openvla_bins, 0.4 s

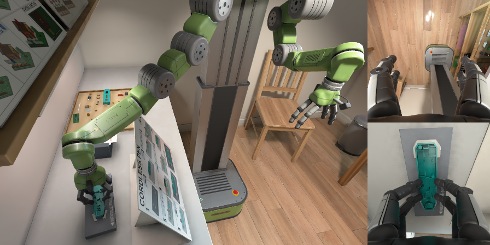R -306 260 736, -4 78 63, 94 -17 28, 22, tips 18 -19 146, 18 19 146, -18 19 146, -18 -21 146. L 496 -6 802, -5 77 63, -97 10 -21, 126, tips 18 74 147, 18 -74 147, -18 -74 147, -18 74 147. Base. Camera 734, 5 -77 -63

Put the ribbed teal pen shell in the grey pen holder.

128 132 131 129 130 129 15 128 128 128 128 128 128 128 128 128 128 128 128 128 128 128 128 128 128 255 128 128 128 128 128 128 128 128 128 128 128 128 128 128 128
